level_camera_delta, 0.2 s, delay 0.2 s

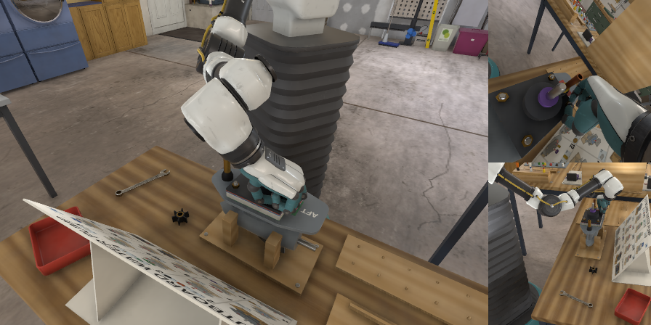R 64 370 348, 0 100 0, 100 0 -7, 1, tips 19 35 105, 18 59 108, 6 43 71, -10 41 63, -21 40 57. Base. Camera 562, 1 61 79, 100 -1 0

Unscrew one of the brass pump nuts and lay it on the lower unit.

R502501500500456500499t500499500i500501500m500500500l500500500 B500500500
